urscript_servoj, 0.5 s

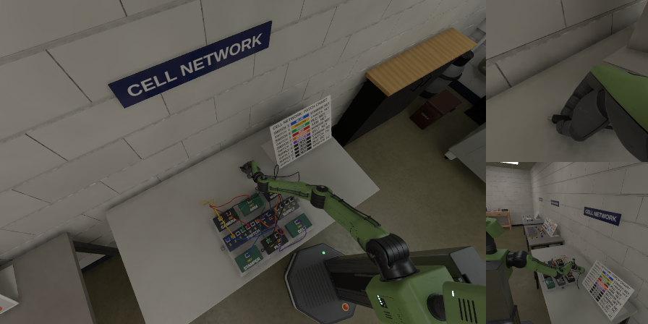R joints 8 54 53 -53 138, 404 -771 863, 56 -41 -72, -60 -80 -1, 2, tips 15 33 124, 17 56 125, 7 44 67, -10 41 59. Torso joints 730. Base. Camera 584 -256 2116, -13 -40 -91, -96 27 2
servoj([0.1381, 0.9418, 0.9272, -0.9232, 2.4096])
rq_move(250)
set_thumb([0.015, 0.033, 0.124])
set_index([0.017, 0.056, 0.125])
set_middle([0.007, 0.044, 0.067])
set_ring([-0.010, 0.041, 0.059])
set_torso([0.730])
set_base([0.000, 0.000, 0.0000])

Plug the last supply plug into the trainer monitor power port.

servoj([0.1386, 0.9370, 0.9218, -0.9176, 2.4089])
rq_move(254)
set_thumb([0.015, 0.039, 0.122])
set_index([0.017, 0.051, 0.123])
set_middle([0.007, 0.044, 0.066])
set_ring([-0.010, 0.042, 0.058])
set_torso([0.763])
set_base([0.000, 0.000, -0.0001])
